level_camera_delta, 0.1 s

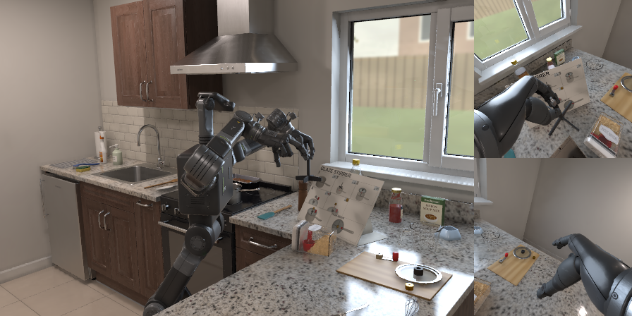R 184 311 1531, 46 88 7, 77 -36 -53, 96, tips 15 -12 123, 24 105 124, 6 106 125, -10 40 66, -22 39 59. L 306 382 1933, 19 91 -38, -89 0 -45, 7, tips 14 -34 124, 23 -55 126, 6 -56 125, -10 -43 56, -22 -42 51. Base. Camera 744, 0 19 98, 100 3 0

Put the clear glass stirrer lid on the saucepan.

R497500496500500500500t500500500i500500500m500500500r500500500l500500500 L497498497500500500493t502492498i499505498m500504499r500500500l500500500 B508509533
